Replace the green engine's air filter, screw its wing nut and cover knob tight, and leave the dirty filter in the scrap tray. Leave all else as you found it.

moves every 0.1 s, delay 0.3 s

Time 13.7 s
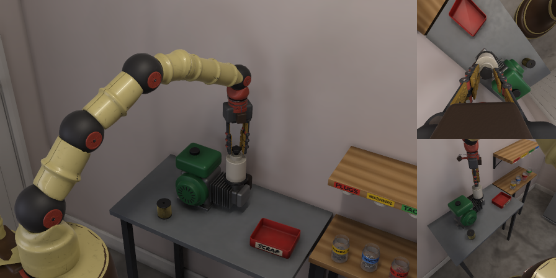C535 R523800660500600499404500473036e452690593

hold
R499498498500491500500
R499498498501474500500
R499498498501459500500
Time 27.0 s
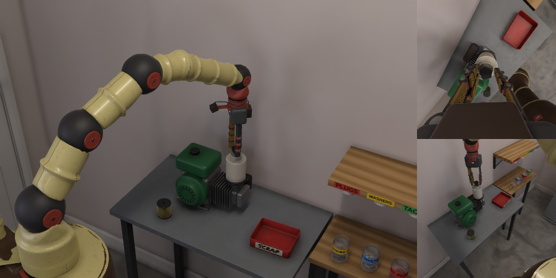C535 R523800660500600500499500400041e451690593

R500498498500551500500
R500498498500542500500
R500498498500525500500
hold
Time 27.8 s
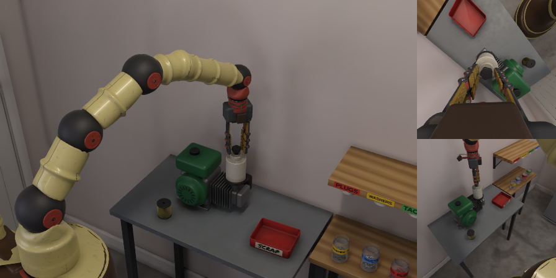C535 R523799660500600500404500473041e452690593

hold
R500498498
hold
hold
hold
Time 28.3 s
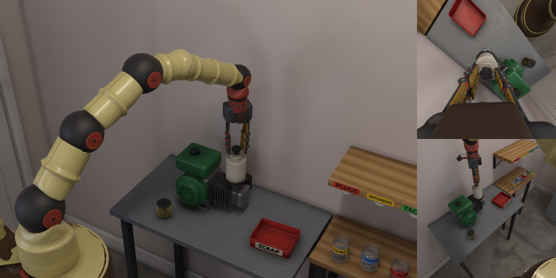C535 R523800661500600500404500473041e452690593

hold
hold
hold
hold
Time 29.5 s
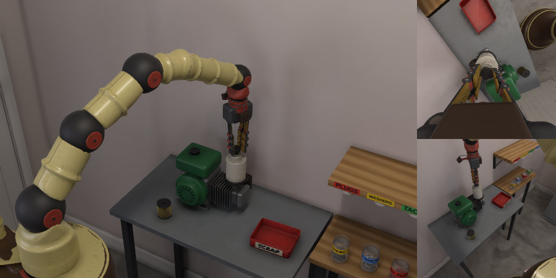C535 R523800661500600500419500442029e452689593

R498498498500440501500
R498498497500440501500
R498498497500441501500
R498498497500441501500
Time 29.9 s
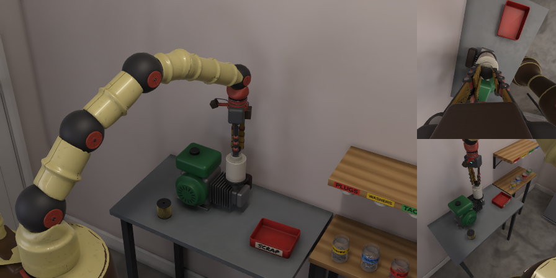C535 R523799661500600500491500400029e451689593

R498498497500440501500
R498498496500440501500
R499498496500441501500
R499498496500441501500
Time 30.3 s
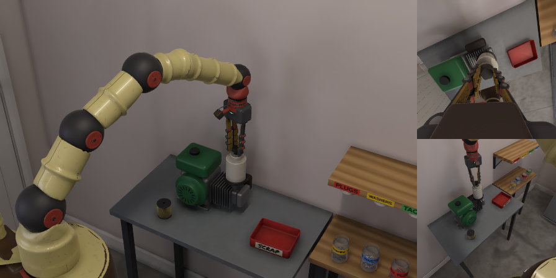C535 R523799661500600500571500430029e451689593

R499498496500440500500
R499498496500440500500
R500498496499441500500
R500498496500441500500
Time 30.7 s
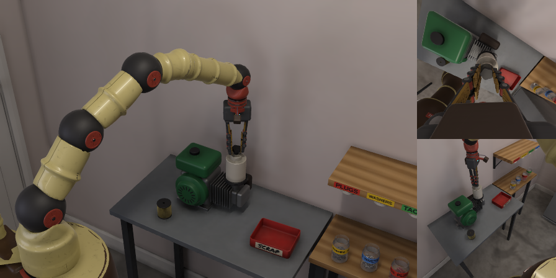C535 R522799661500600500599500510029e451689593

R500498496500440500500
R500498497500440500500
R500498497500441500500
R500498497500445499500
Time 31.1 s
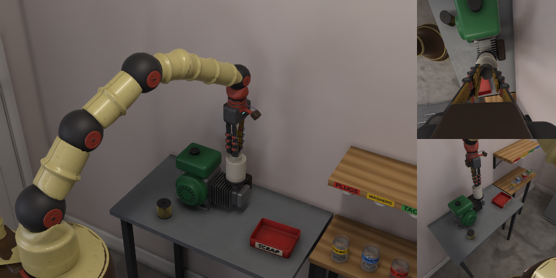C535 R522799661500600501555500583029e451689593

R500498497500451499500
R500498497500465500500
R500498498500484500500
hold
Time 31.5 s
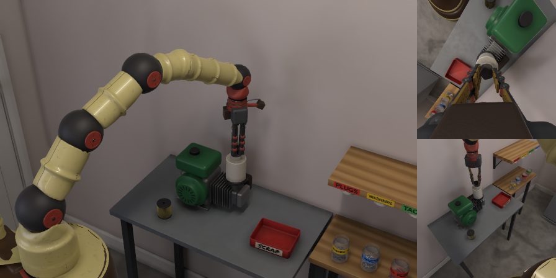C535 R522799661500600500473500596029e451689593

R500498498500499500500
hold
hold
R500498498500500500512
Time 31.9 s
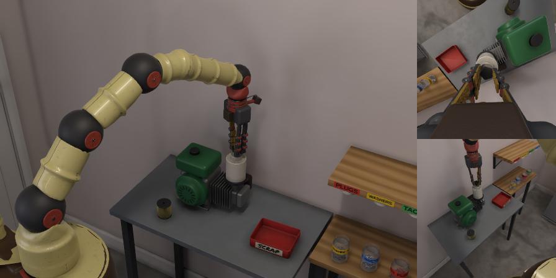C535 R522799661500600500445500583029e451689593

hold
hold
hold
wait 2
R500499498
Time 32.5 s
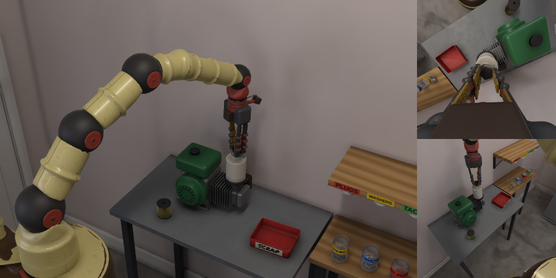C535 R522799661500600500444500583029e452689593

hold
R500498498500509500500
R499498498500525500500
R499498498500541500500
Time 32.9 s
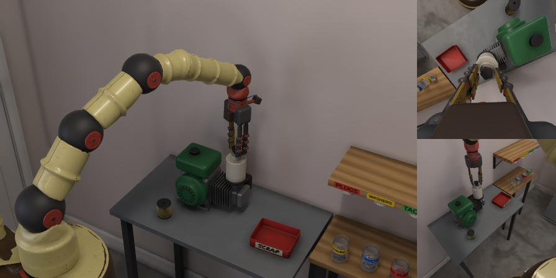C535 R523799660500600500444500583041e452690593

R499498499500552500500
R500498499500557500500
R500499499500559500500
R500499498500559500500
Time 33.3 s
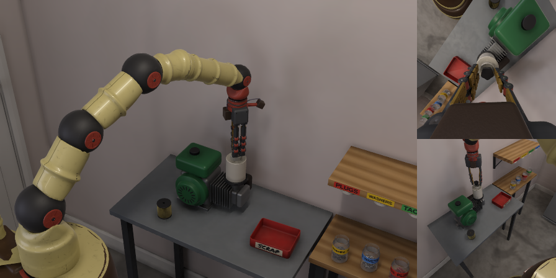C535 R522799660500600500486500599041e452689593

R499498498500559500500
R499498498500559500500
R499498499499558500500
R500498499499558500500
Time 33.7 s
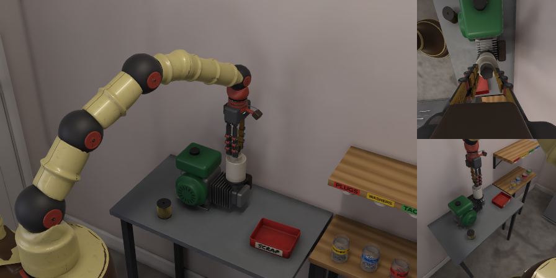C535 R523799660500600500567500574041e452690593

R500498499500559500500
R500498498500559500500
R500498498500559500500
R499498498500559500500
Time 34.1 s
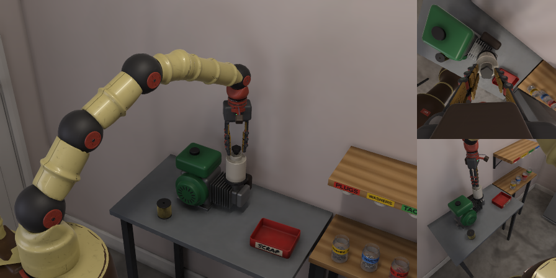C535 R522799661500600500600500496041e451690593

R499499498500559500500
R500498499500559500500
R500498499500558500500
R500498498500558500500
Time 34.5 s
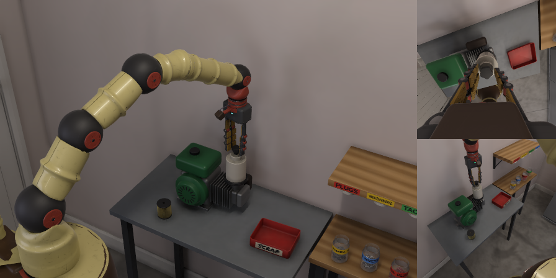C535 R522799660500600500560500420041e451690593

R500499498500559500500
R500498498500559500500
R499498498500559500500
R499498498500555500500
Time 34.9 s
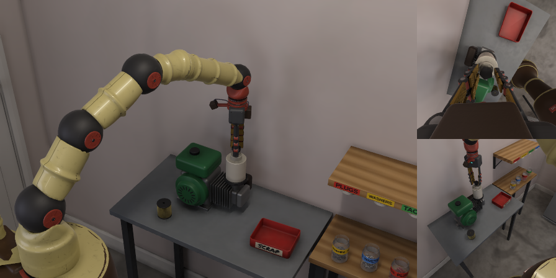C535 R523799661500600500488500401041e451690593

R500498498500548500500
R500498499500533500500
R500499499500515500500
Re504502504
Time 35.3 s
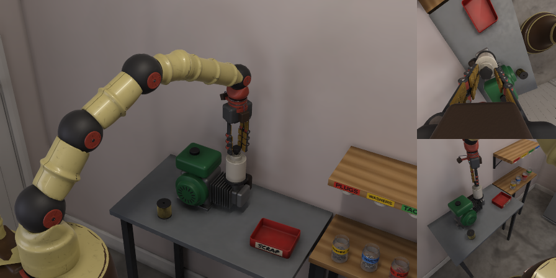C535 R522799660500600500412500453041e452690593

hold
hold
hold
R499498498501500500478
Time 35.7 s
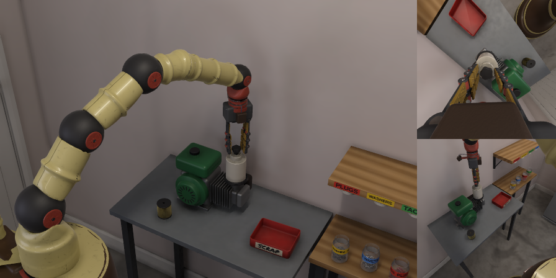C535 R523799661500600500404500473041e452690593

hold
hold
R500498498
hold
hold
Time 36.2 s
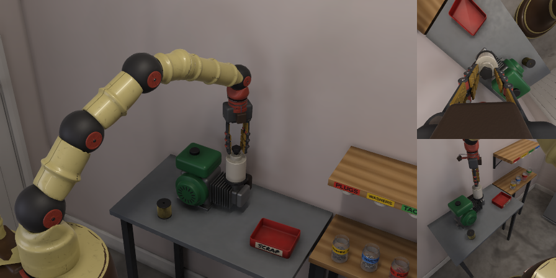C535 R522799661500600500404500472041e452689593

hold
hold
hold
hold
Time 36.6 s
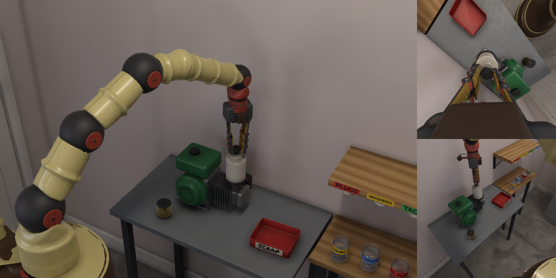C535 R523799661500600500404500472030e452689593

R499498498500491500500
R499498498500475500500
R499497498500460500500
R499497498500449500500
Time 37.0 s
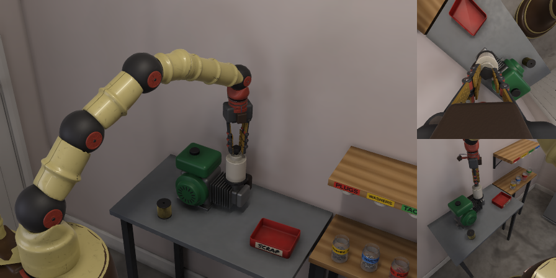C535 R523799661500600500404500472029e452689593

R499497498500443500500
R498497498500442500500
R498496498500442500500
R498496497500442500500
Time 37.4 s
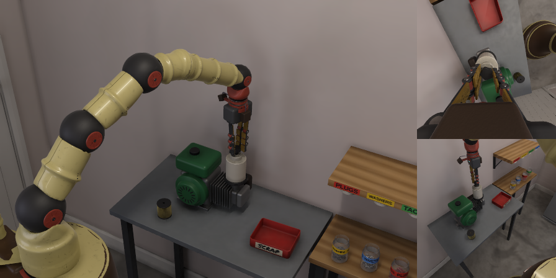C535 R523799661500600500431500427029e452689593

R498496497501441500500
R498496497500441500500
R498495497500442500500
R498495497500442501500
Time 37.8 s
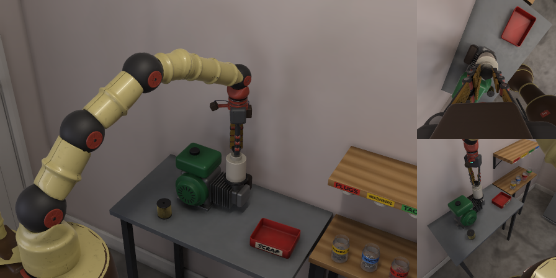C535 R523799661500600500511500401029e451689593

R499495496500442501500
R499494496500442500500
R499494496500442500500
R499494496500441500500
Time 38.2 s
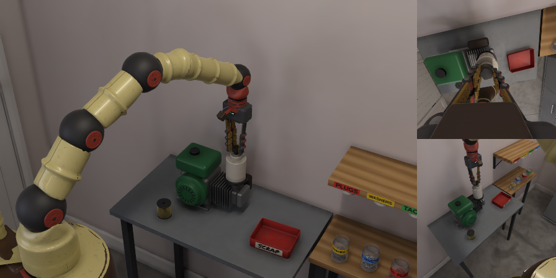C535 R523799661500600500583500444029e451689593

R499494496500441500500
R499494496500442500500
R500494496500442500500
R500494496500442500500
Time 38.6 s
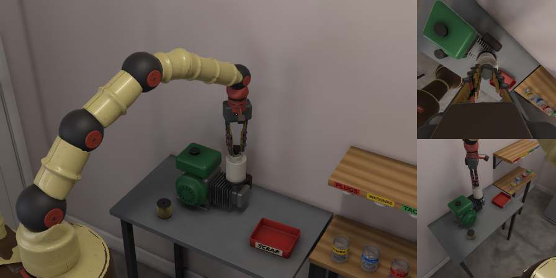C535 R522799661500600500596500527029e451688592

R500494497500445500500
R500495497500452500500
R500495497500466500500
R500497498500484500500
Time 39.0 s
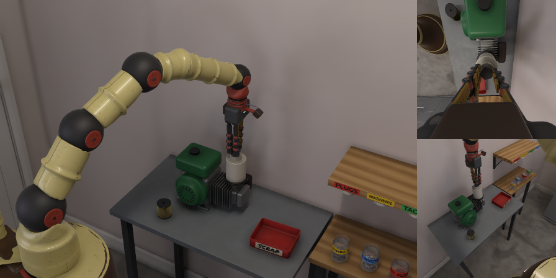C535 R522799661500600500552500585029e451688592

hold
hold
R500491498
R500483496
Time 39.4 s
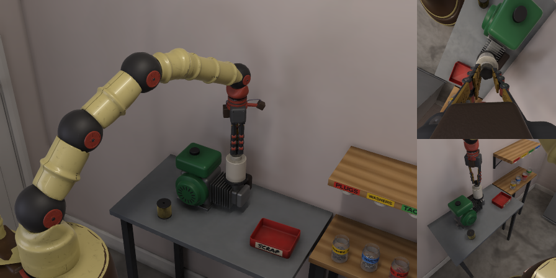C535 R522798660500600500494500600029e451689592

R500477491500501500500
R500481483500503500500
R501499470500508500500
R500521459500514500500
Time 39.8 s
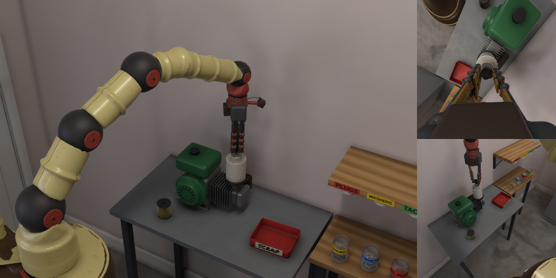C535 R522796660500600500493500600028e451687592

R500538456500518500500
R501545458500520500500
R500551462499520500500
R499554467499520500500
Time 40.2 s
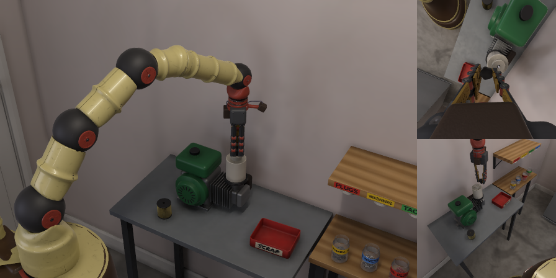C535 R522795649500600500505500600029e450682586

R499556471500521499500
R499557474500521499500
R499558478500521499500
R499560483500520500500
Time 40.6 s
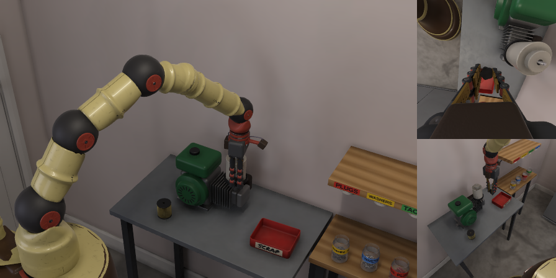C535 R523818633499600500535501594029e455686582

R499559488500518499500
R499556492500516499500
R499544496500510499500
R499532498
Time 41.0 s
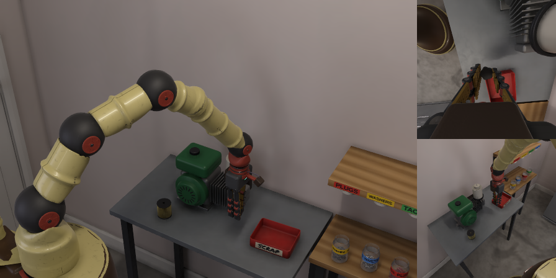C535 R523844623499600500562501579029e463698583

R499518500
R499510500501500499500
R499503500
R499502500
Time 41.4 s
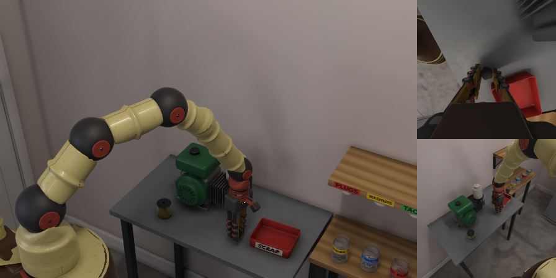C535 R523863621499600499573501568029e468712585

hold
hold
R499502500500500500527
hold
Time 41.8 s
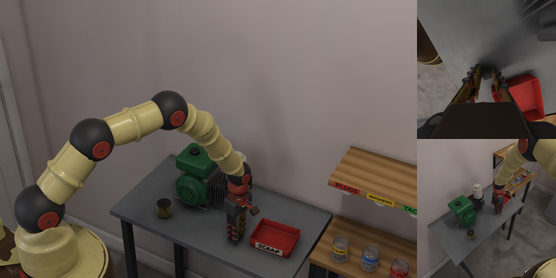C535 R522866621500600500573500568028e469714586

hold
hold
hold
hold
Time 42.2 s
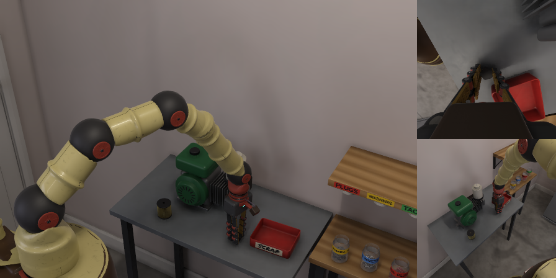C535 R523867621500600500574500568030e469714586

hold
hold
R500495500
R500488500
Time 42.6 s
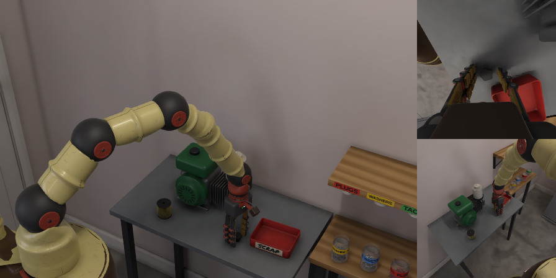C535 R522868621500600500574500568056e469715586

R500476500
R499462500500501500500
R498450501500506500500
R499443504500514500500
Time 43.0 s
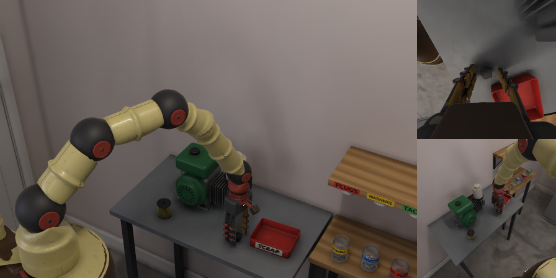C535 R523864621500600500574500568056e468713586

R499440508500520501500
R499441513500523501500
R500442517499524501500
R500443521499525501500
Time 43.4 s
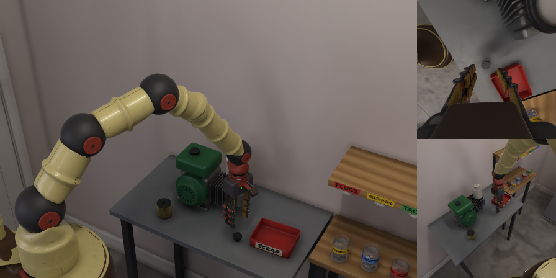C535 R522843623501600500582499557056e463699582

R499445527500525501500
R498447531500524501500
R499451536500524501500
R499455540500524501500
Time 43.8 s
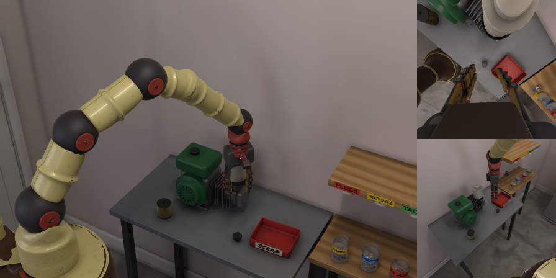C535 R523819631501600500597499524056e455687581

R499466542499522500500
R499478543500518500500
R499497535500513500500
R500516520500507500500
